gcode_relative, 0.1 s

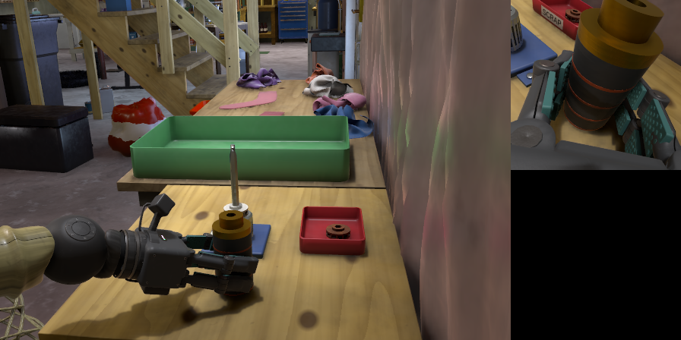R 734 -345 41, 85 40 -35, 42 -91 0, 54. Base. Camera 773 -1020 418, 0 95 -33, 100 -1 -4

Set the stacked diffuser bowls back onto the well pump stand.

G91 G1 X-0.1 Y0.5 Z14.7 A0.0 B0.0 C0.0 S44.5
